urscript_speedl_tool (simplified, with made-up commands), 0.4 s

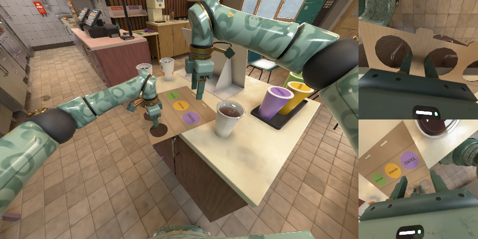R 65 245 393, 0 100 1, 17 1 -99, 60. L -122 430 408, 0 100 -1, -45 1 89, 31. Base. Camera 434, 0 71 70, 100 0 0

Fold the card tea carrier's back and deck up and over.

right: speedl(in_tool([0.000, 0.000, 0.000, 0.00, 0.00, 0.00]), a=5)
right: rq_move(116)
left: speedl(in_tool([0.000, 0.082, 0.000, 0.00, 0.00, 0.46]), a=5)
left: rq_move(190)
set_base([0.000, 0.000, 0.000])
